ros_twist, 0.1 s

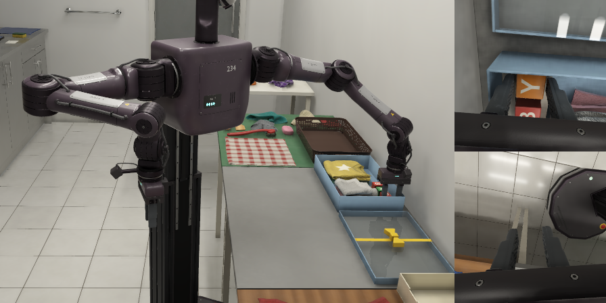R 282 -339 1011, 0 0 -100, -94 34 0, 30. L 387 630 841, 0 0 -100, -59 -81 0, 40. Base. Camera 1364 -986 1705, -72 60 -37, 63 78 4

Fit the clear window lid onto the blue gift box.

right_twist: {linear: {x: 0.000, y: 0.000, z: 0.000}, angular: {x: 0.00, y: 0.00, z: 0.00}}
right_gripper: {position: 0.030}
left_twist: {linear: {x: -0.003, y: 0.002, z: 0.102}, angular: {x: 0.00, y: 0.00, z: 0.00}}
left_gripper: {position: 0.049}
cmd_vel: {linear: {x: 0.000, y: 0.000}, angular: {z: 0.00}}
